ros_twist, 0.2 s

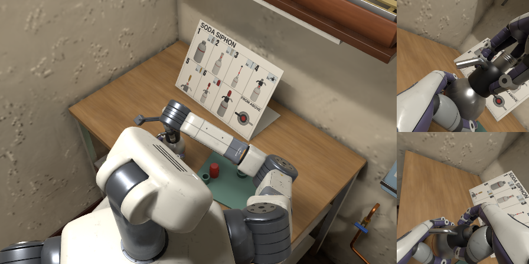R 604 -93 191, 0 0 -100, 100 -5 0, 41, tips 11 18 124, 24 72 125, 7 76 125, -10 43 56, -22 42 51. L 606 -107 105, 24 -94 -26, -97 -25 -1, 70, tips 15 -5 125, 21 -90 125, 4 -91 126, -12 -93 122, -27 -92 108. Base. Camera -269 -41 1240, 63 -10 -77, -17 -99 -1

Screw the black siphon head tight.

right_twist: {linear: {x: 0.003, y: 0.002, z: 0.000}, angular: {x: 0.01, y: 0.00, z: 0.23}}
right_gripper: {position: 0.044}
right_thumb: {thumb_x: -0.034, thumb_y: -0.090, thumb_z: 0.011}
right_index: {index_x: 0.006, index_y: 0.036, index_z: 0.006}
right_middle: {middle_x: 0.005, middle_y: 0.051, middle_z: 0.010}
right_ring: {ring_x: 0.000, ring_y: 0.000, ring_z: 0.000}
right_little: {little_x: 0.000, little_y: 0.000, little_z: 0.000}
left_twist: {linear: {x: 0.000, y: 0.000, z: 0.000}, angular: {x: 0.00, y: 0.00, z: 0.00}}
left_gripper: {position: 0.056}
left_thumb: {thumb_x: 0.005, thumb_y: 0.005, thumb_z: 0.000}
left_index: {index_x: 0.000, index_y: 0.000, index_z: 0.000}
left_middle: {middle_x: 0.000, middle_y: 0.000, middle_z: 0.000}
left_ring: {ring_x: 0.000, ring_y: 0.000, ring_z: 0.000}
left_little: {little_x: 0.000, little_y: 0.000, little_z: 0.000}
cmd_vel: {linear: {x: 0.000, y: 0.000}, angular: {z: 0.00}}
